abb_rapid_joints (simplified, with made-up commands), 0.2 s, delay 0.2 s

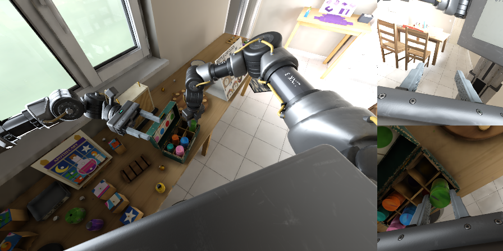R joints 90 23 -119 90 -61 0 141, 541 -206 109, 1 0 -100, 27 -96 0, 38. L joints 77 30 -88 98 -32 57 -126, 399 2 354, -65 -75 -13, -76 65 1, 63. Torso joints 797. Base. Head -20 54. Camera 118 -25 722, 55 -20 -81, -34 -94 0
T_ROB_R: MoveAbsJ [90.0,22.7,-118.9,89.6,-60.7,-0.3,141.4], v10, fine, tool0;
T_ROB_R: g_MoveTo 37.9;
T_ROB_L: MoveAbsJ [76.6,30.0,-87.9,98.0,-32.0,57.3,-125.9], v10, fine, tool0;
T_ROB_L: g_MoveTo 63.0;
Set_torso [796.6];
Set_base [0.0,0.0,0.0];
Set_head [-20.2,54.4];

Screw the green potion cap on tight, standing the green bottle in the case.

T_ROB_R: MoveAbsJ [86.5,21.8,-119.4,86.1,-58.6,-1.9,139.3], v80, fine, tool0;
T_ROB_R: g_MoveTo 0.0;
T_ROB_L: MoveAbsJ [76.6,30.1,-87.8,98.0,-32.0,57.3,-125.9], v10, fine, tool0;
Set_head [-20.0,54.4];
